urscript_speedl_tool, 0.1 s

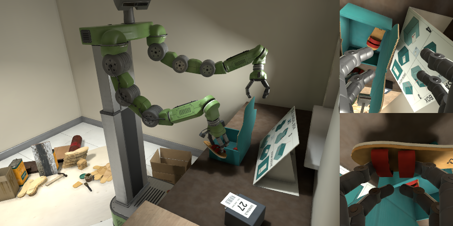R 227 636 1002, 26 96 12, -45 1 89, 39, tips 19 -32 146, 18 23 146, -18 11 143, -18 -12 143. L 489 469 1263, -8 93 -37, 98 0 -22, 64, tips 18 40 147, 18 -40 147, -18 -40 147, -18 40 147. Base. Camera 768, -2 40 92, 100 5 0

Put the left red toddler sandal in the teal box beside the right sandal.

speedl(in_tool([-0.153, 0.212, -0.027, 0.57, -0.06, 1.82]), a=5) # right
rq_move(207) # right
set_thumb([0.000, 0.000, 0.000]) # right
set_index([0.000, 0.000, 0.000]) # right
set_middle([0.000, 0.000, 0.000]) # right
set_ring([0.000, 0.000, 0.000]) # right
speedl(in_tool([0.005, 0.000, -0.001, 0.00, 0.00, 0.00]), a=5) # left
rq_move(124) # left
set_thumb([0.000, 0.000, 0.000]) # left
set_index([0.000, 0.000, 0.000]) # left
set_middle([0.000, 0.000, 0.000]) # left
set_ring([0.000, 0.000, 0.000]) # left
set_base([0.000, 0.000, 0.00])
